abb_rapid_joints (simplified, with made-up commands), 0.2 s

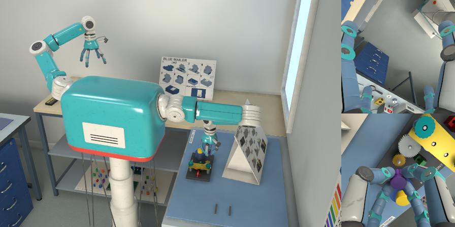R joints 14 89 -49 133 -116 65 149, 246 -402 101, -1 1 -100, 10 99 1, 18, tips 0 -15 122, 16 0 123, 0 16 122, -16 0 122. L joints 91 73 -55 100 -69 112 -37, 415 309 486, 0 0 -100, 0 -100 0, 126, tips 0 73 123, 73 0 123, 0 -73 123, -73 0 123. Torso joints 601. Base. Camera -1226 -599 1175, 84 23 -49, 26 -96 0
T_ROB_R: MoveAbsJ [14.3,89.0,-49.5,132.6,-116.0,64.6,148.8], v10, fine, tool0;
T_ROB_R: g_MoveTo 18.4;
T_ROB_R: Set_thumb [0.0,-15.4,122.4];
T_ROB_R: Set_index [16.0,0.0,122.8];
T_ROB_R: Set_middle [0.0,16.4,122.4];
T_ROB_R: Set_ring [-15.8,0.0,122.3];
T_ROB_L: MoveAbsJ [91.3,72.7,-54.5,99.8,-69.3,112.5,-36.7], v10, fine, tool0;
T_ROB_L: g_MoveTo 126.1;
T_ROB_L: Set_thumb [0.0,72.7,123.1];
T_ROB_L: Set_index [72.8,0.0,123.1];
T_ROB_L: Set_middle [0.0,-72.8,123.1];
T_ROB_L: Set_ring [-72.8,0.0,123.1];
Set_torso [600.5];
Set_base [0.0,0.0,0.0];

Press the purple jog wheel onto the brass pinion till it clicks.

T_ROB_R: MoveAbsJ [13.9,89.4,-49.4,133.0,-116.1,64.5,148.8], v20, fine, tool0;
T_ROB_R: g_MoveTo 4.0;
T_ROB_R: Set_thumb [0.0,-6.0,117.6];
T_ROB_R: Set_index [-0.3,0.0,114.6];
T_ROB_R: Set_middle [0.0,1.0,114.7];
T_ROB_R: Set_ring [-0.8,0.0,114.3];
Set_base [0.1,0.0,0.0];
